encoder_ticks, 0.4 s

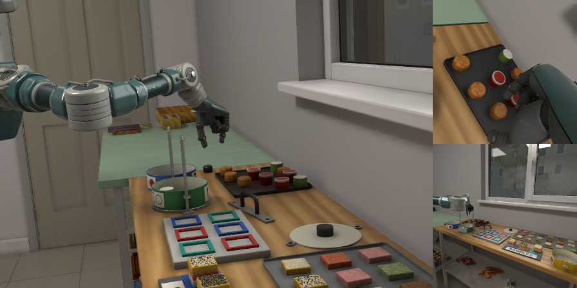R joints 125 101 -119 107 74 -60 18, 453 -491 987, 2 -1 -100, 99 -15 2, 31, tips 15 15 124, 15 79 125, 6 43 74, -10 40 66, -21 39 60. Torso joints 682. Base. Camera -722 -1538 1272, 74 65 -18, 65 -76 -7
3469,3202,692,3263,2889,1364,2248,31,15,15,124,15,79,125,6,43,74,-10,40,66,-21,39,60,682,0,0,2048

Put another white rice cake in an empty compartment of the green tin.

3384,2969,647,3066,2849,1474,2480,30,15,15,124,15,79,125,6,43,74,-10,40,66,-21,39,60,682,0,0,2048
